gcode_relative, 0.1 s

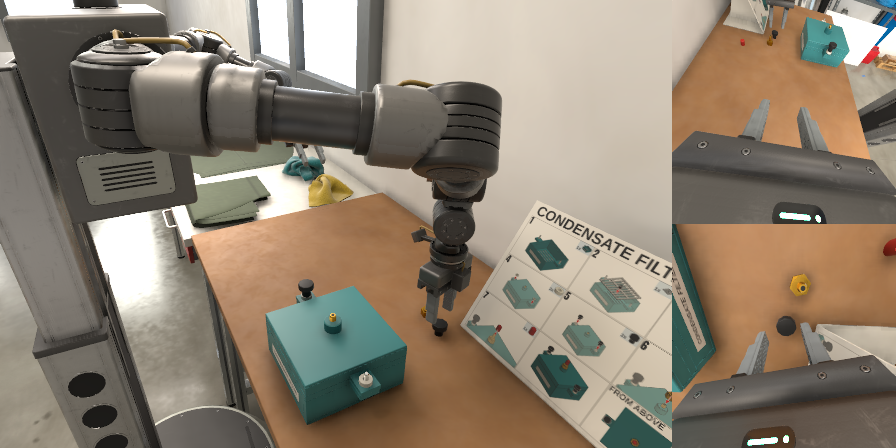R 548 -285 883, 0 0 -100, 95 32 0, 46. L 488 240 1035, -2 -85 -53, -100 1 1, 40. Base. Camera 81 -813 1454, 36 80 -48, 91 -41 0

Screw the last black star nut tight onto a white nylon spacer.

T1 G91 G1 X0.7 Y-0.3 Z-0.7 A0.0 B0.1 C0.0 S46.1
